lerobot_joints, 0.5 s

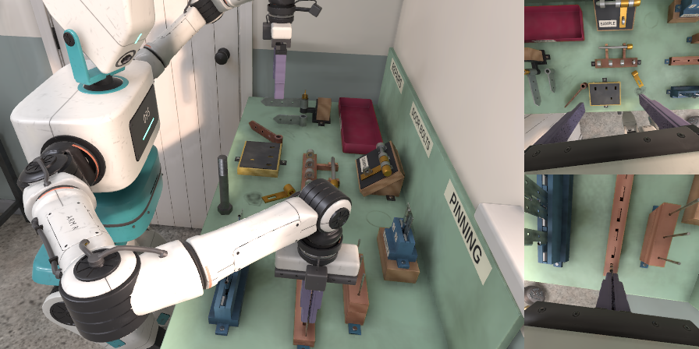R joints 104 57 -100 90 -82 92 -51, 494 -346 931, 0 0 -100, 99 -11 0, 3. L joints 130 40 -100 86 119 -108 47, 449 231 1134, 0 0 -100, 0 -100 0, 128. Torso joints 311. Base. Camera 401 -770 1545, 1 81 -58, 100 0 2
{"right_j1.pos": 104.2, "right_j2.pos": 57.0, "right_j3.pos": -100.1, "right_j4.pos": 90.1, "right_j5.pos": -82.3, "right_j6.pos": 91.7, "right_j7.pos": -51.0, "right_grip.pos": 2, "left_j1.pos": 129.7, "left_j2.pos": 40.3, "left_j3.pos": -100.3, "left_j4.pos": 85.5, "left_j5.pos": 119.2, "left_j6.pos": -107.8, "left_j7.pos": 47.1, "left_grip.pos": 100, "t1.pos": 311.0, "forward.pos": 0.0, "left.pos": 0.0, "turn_left.pos": 0.0}

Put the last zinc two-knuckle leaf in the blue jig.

{"right_j1.pos": 105.8, "right_j2.pos": 57.2, "right_j3.pos": -99.1, "right_j4.pos": 90.4, "right_j5.pos": -81.4, "right_j6.pos": 94.0, "right_j7.pos": -50.6, "right_grip.pos": 0, "left_j1.pos": 129.7, "left_j2.pos": 40.4, "left_j3.pos": -100.3, "left_j4.pos": 85.6, "left_j5.pos": 119.2, "left_j6.pos": -107.8, "left_j7.pos": 47.2, "left_grip.pos": 100, "t1.pos": 311.0, "forward.pos": -0.2, "left.pos": 0.0, "turn_left.pos": 0.0}
